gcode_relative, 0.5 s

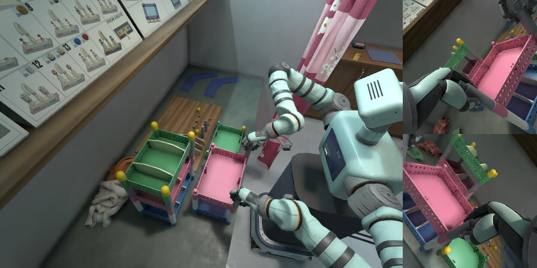R 450 20 271, 9 -2 -100, 100 4 9, 16, tips 13 24 104, 20 53 105, 7 53 105. L 487 259 269, 27 -11 -96, -85 45 -29, 16, tips 11 -23 104, 19 -52 106, 6 -51 105. Base. Camera 588 545 935, 9 -64 -76, -98 -17 3

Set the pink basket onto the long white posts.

T1 G91 G1 X0.8 Y0.4 Z1.5 A0.0 B0.0 C0.0 S18.3
T1 M100 (thumb) -1.5 -28.2 10.4
T1 M100 (index) 2.3 14.6 5.2
T1 M100 (middle) 1.7 17.3 8.1
T2 G91 G1 X0.5 Y0.7 Z1.1 A0.0 B0.0 C0.0 S18.9
T2 M100 (thumb) -4.3 30.5 11.1
T2 M100 (index) 2.7 -21.8 9.1
T2 M100 (middle) 1.1 -11.5 5.0
